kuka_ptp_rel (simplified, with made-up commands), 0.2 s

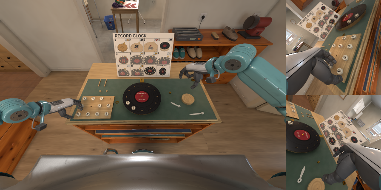R joints 49 57 -40 119 62 -73 18, 472 -234 177, 1 0 -100, 86 51 1, 47, tips 15 5 124, 15 89 124, 6 43 74. L joints 65 94 -96 121 69 -22 4, 351 380 55, 0 0 -100, -87 50 0, 44, tips 15 -17 125, 23 -76 126, 7 -76 126. Torso joints 366. Base. Head 0 55. Camera 121 0 552, 57 0 -82, 0 -100 0

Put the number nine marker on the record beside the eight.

R: PTP_REL {A1 -0.07, A2 0.12, A3 0.06, A4 0.13, A5 0.03, A6 0.05, A7 0.04}
R: GRIP(46.6)
L: PTP_REL {A1 -1.19, A2 -1.56, A3 -1.05, A4 -1.54, A5 -2.36, A6 2.01, A7 1.20}
L: GRIP(34.4)
L: SET_thumb({thumb_x 0.1, thumb_y -2.4, thumb_z 0.0})
L: SET_index({index_x 0.0, index_y 3.7, index_z 0.0})
L: SET_middle({middle_x 0.0, middle_y 3.2, middle_z 0.0})
